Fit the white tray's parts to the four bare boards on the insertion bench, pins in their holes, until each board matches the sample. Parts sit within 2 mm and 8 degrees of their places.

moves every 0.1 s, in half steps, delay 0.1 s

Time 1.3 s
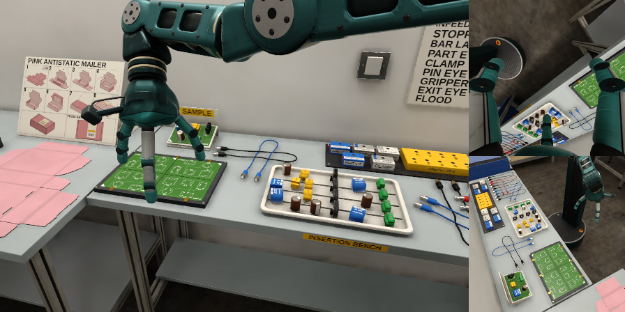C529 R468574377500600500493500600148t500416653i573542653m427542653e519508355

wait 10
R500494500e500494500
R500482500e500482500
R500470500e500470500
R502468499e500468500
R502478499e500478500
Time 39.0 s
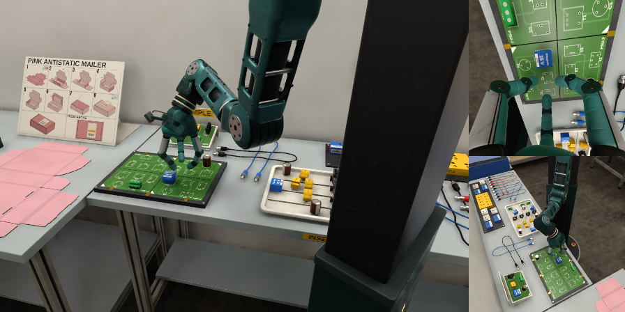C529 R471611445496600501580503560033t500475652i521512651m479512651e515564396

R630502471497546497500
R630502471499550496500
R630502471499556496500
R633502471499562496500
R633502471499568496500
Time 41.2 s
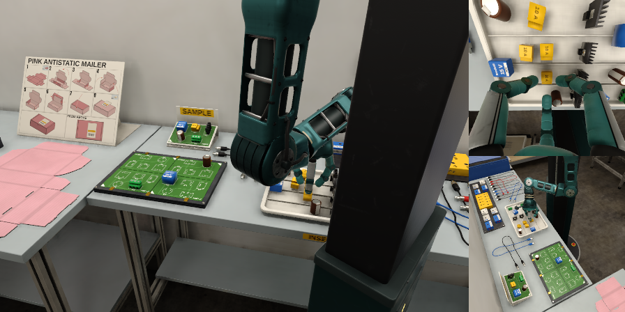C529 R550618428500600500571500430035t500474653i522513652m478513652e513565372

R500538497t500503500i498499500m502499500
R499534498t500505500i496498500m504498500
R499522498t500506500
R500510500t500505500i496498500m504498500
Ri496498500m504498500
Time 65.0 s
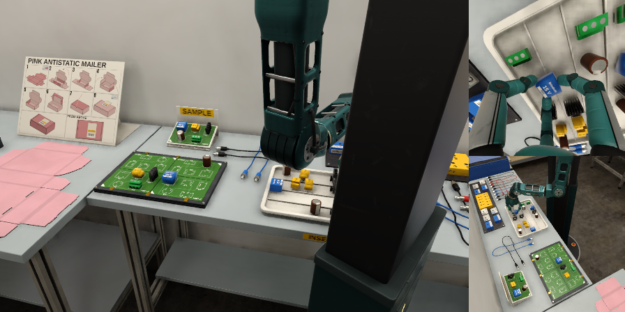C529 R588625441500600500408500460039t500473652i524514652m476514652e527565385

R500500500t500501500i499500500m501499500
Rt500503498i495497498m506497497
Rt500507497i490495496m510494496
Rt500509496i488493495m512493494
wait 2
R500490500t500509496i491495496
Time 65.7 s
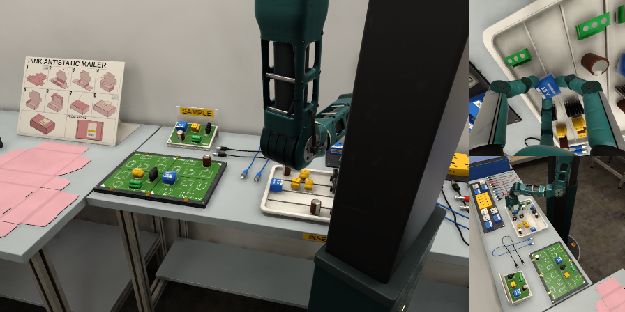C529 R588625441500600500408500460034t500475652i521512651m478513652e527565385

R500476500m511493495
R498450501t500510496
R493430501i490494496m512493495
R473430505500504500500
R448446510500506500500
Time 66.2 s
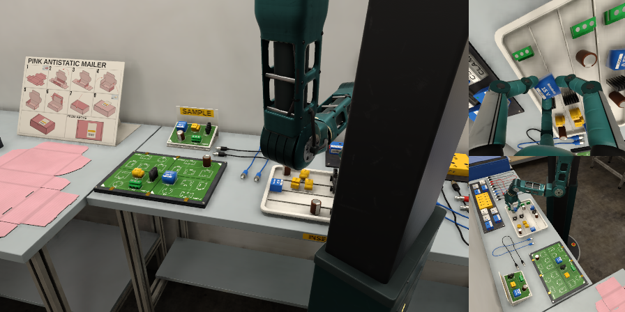C529 R587616441500600500408500460033t500475652i521512651m478513652e527565385

R415472514502508499500
R391488519502508499500
R373498521503506500500
R368498523506504500500
R366500524506500500500
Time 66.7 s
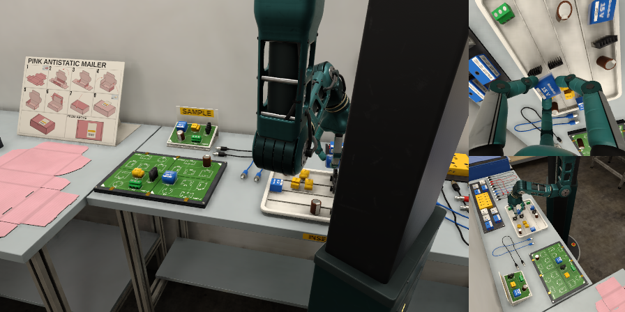C529 R565609445502600502406502466033t500475652i521512651m478513652e522566378

R364500526504498502500m511492495
R364502526504496505500m511492495
R364500526504496505500m511492495
R364500526502496506500m511492495
R362500526501498507500m511491495
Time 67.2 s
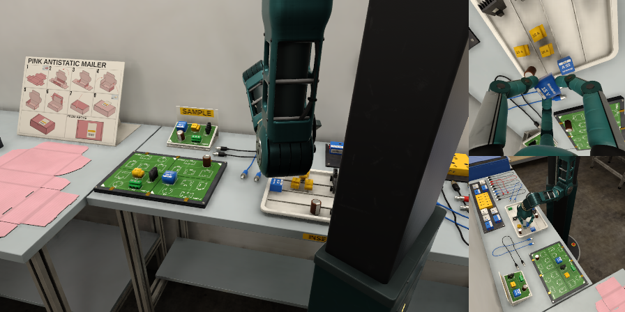C529 R531609451502600507407504464033t500475652i521512651m478513652e523566377

R362502526m511491495
R363500524497502505500m511491495
R369500522494506505500m511491495
R378504520493510504500m511491495
R404520516490512501500m511491495
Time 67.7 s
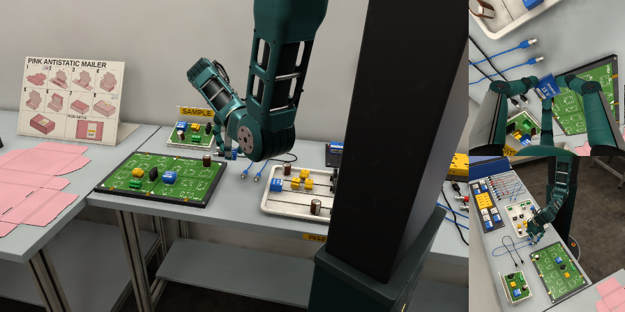C529 R496609456499600506406501466033t500475652i521512651m478513652e515564392

R432534510489512499500i491493496m511491495
R464550504i491493496m511491495
R486554502i491493496m511491495
R497542500i491493496m511491495
R500524500i491493496m511490495
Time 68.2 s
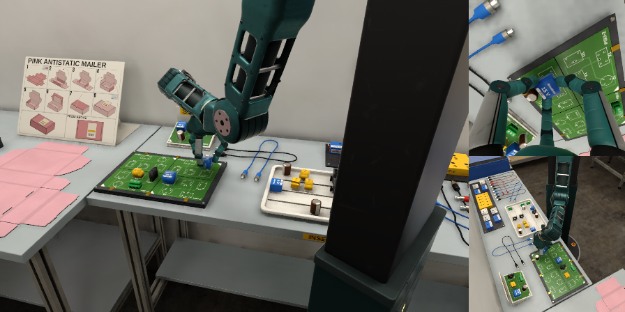C529 R480618458500600500404500473033t500475652i521512651m478513652e505561402

R500510500i491493496m511490495
R500504500500502500500i491493496m510490495
Ri491493495m510490494
Ri491493495m510490494
Ri491493496m510490495
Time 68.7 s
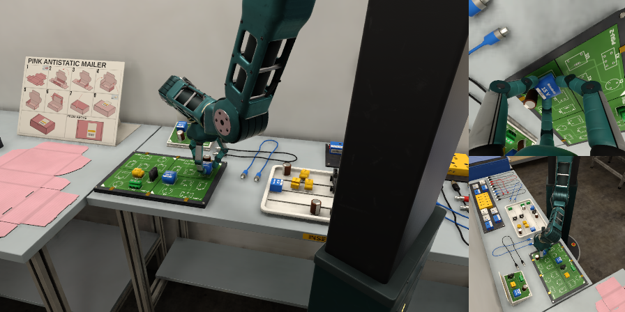C529 R480622458500600500404500474033t500475652i521512651m478513652e504561402

R502502499501498502500i491493496m510490495
R500504497503496500500i491493496m510490495
R499504496i491493496m510490495
R499502498i491493496m510490495
R500504500i491493496m510490495
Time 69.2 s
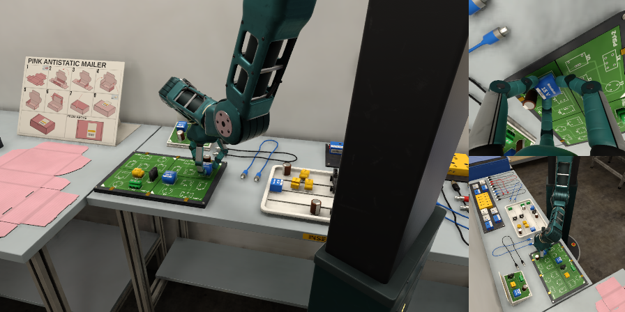C529 R480622458500600501404500472033t500475652i521512651m478513652e505561401

R500506500i491493496m510490495
R500504500i491493496m510490495
R500502500i491493496m510489495
Ri491493496m510489495
Ri491493496m510489495
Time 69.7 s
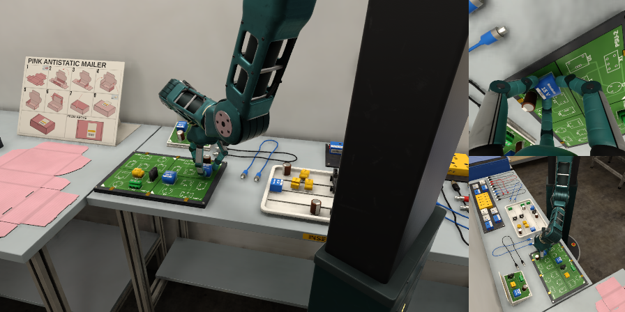C529 R480623458500600501404500472033t500475652i521512651m478513652e505561401

Ri491493496m510489495
Ri491493496m510489495
R500500500t500508497i494495497m508492496
R500502500t500503499i498498499m503497499
Rt500499500i501500500m499500500
Rt500499500i501501500m499501500
Rt500498500i502501500m498501500
Rt500498500i502501500m498501500
R500498500t500497500i503501500m497502500
R500488500m498501500
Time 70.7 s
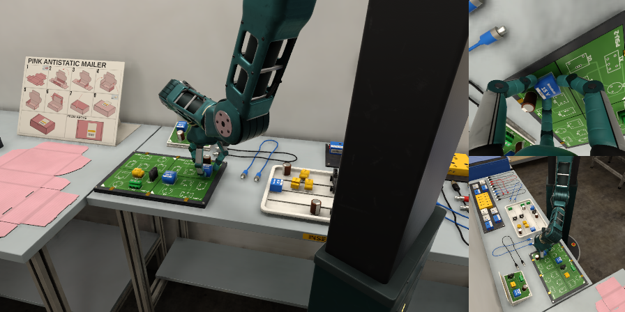C529 R480624458500600501404500472040t500472652i524514652m475514652e505561401

R502474499t500502501i499500501m502499501
R508454501t500504501i497499501m504498501
R521442500503502500500m504498500
R551454501503506500500t500502500i499499500
R585476501500512500500t500505498i494497498m507496497
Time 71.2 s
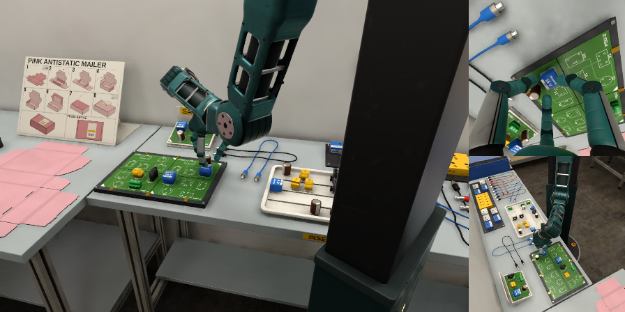C529 R483614458499600502404500473036t500474653i523513653m477513653e506561400

R616492504497518500500t500502500i498499500m501499500
R634498504499524498500t500503499i497498499m503498499
R643500502499528498500t500499501i501501501m498501501
R643502502499528498500
R638502501499528498500
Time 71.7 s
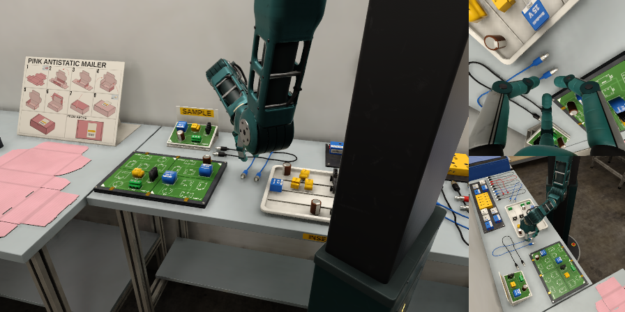C529 R514612459499600501400499492030t500477652i520512652m480511652e517564395

R626502503499526498500
R599512502499520498500
R568526503499514498500
R535530501
R511524501
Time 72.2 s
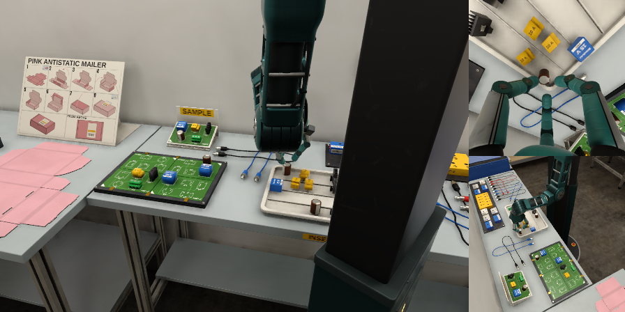C529 R540616459499600500400499509032t500476653i521512652m479512652e522564395

R500512500
R499504498
hold
hold
R501500502
hold
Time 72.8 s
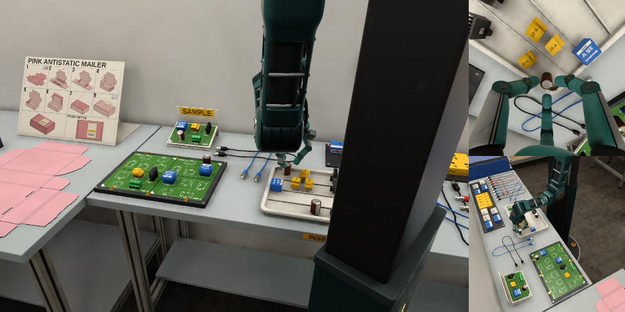C529 R541618459500600500400500509032t500476653i521512652m479512652e523564395

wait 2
R498510501
R498522501t500503500i498499500m502499500
R500528503t500506500i496498500m504498500
R500526500
R500516500t500505500i496497500m504498500
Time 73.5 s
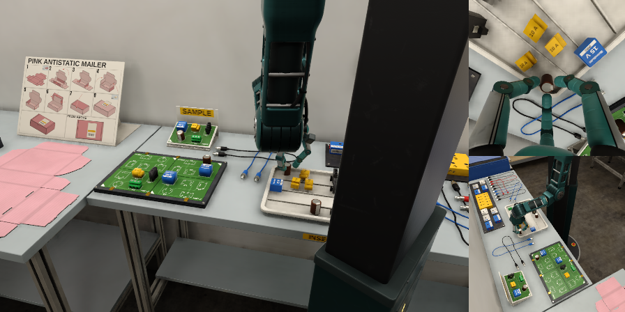C529 R541622460500600500400500509028t500478653i520511653m481511652e523564396

Rt500501500i499499500m501500500
Rt500505497i494497497m505497497
Rt500509495i489494494m510494494
Rt500511495i487492493m513492493
hold
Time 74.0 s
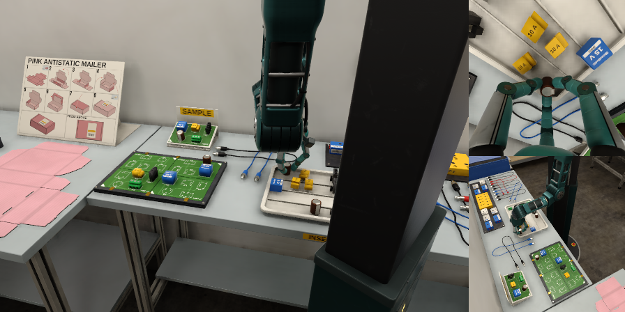C529 R541624460500600500400500509020t500483652i517510652m483510652e523564396

Rt500509496
hold
hold
R500490500
R498476501
R494450500502498499500
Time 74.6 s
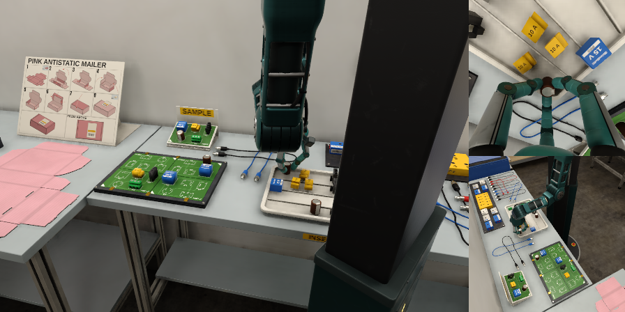C529 R541622460500600500400500509020t500483652i516509652m484509651e523564396

R483432496502494499500
R457432487502488499500
R428446480500480500500
R399470473501472502500
R381490467501464502500
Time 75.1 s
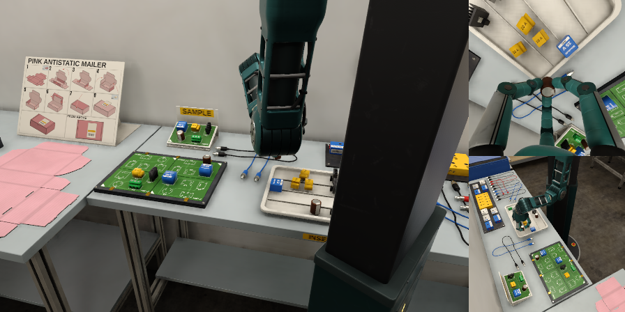C529 R530608457501600501400501499019t500483652i516509652m484509651e521565393

R370500464501458502500
R368500465501456502500
R367500464503456503500
R367502464501454504500
R367502464500456503500
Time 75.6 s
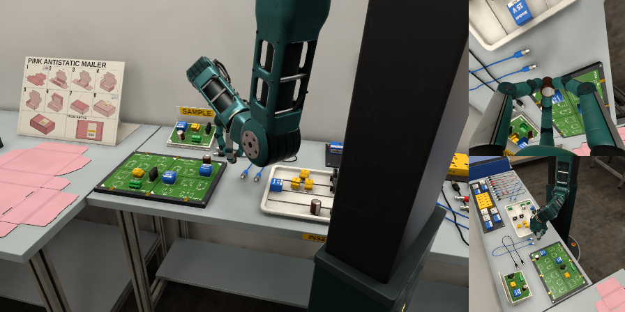C529 R494607447499600504409501459019t500483652i516509652m484509651e517565387

R367502464498458504500
R368502465497462503500
R374506465496466501500
R393518470497474500500
R418536478496482498500
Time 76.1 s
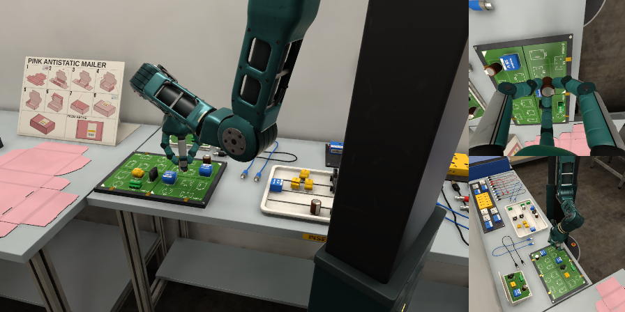C529 R462609438499600502426500433019t500483652i516509652m484509651e505563391

R451552486
R476558494496496498500
R495546497
R499526498498500501500
R500510500
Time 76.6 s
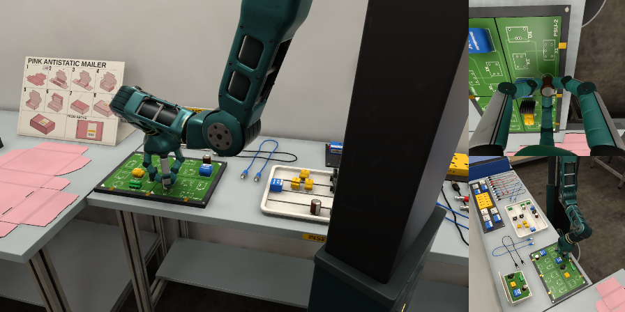C529 R455620436500600499429500430019t500483652i516509652m484509651e500562392

hold
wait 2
R500502500500498500500
R500504500500496500500i487493493m512494494
R500508500500496500500
R500508500
